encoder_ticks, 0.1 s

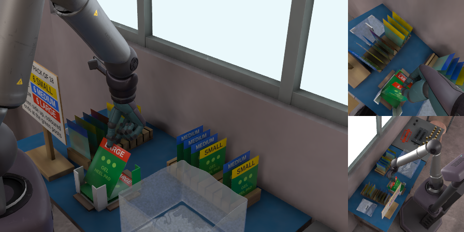R joints 5 23 31 119 -12 36 14, 362 165 129, -52 -10 -85, 79 33 -52, 0, tips 15 39 124, 16 53 125, 6 44 65, -11 42 57, -22 41 52. Torso joints 683. Base. Camera 51 -711 707, 43 77 -48, 87 -49 1
2102,2308,2405,3401,1916,2454,2209,0,15,39,124,16,53,125,6,44,65,-11,42,57,-22,41,52,683,0,0,2048

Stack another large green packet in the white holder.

2079,2289,2393,3426,1906,2444,2250,0,17,45,122,17,48,123,6,44,65,-11,43,57,-22,41,52,683,0,0,2048
